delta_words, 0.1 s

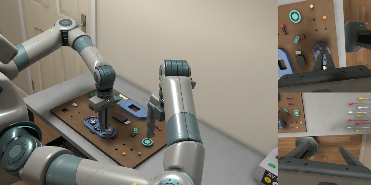R 120 667 746, 0 100 0, 59 0 -81, 128. L -94 886 1096, 0 100 0, -69 0 -72, 12. Base. Camera 945, 3 54 84, 100 -6 0

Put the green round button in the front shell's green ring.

R right 0 tipaway 0 L down 10 close 3 B500500500
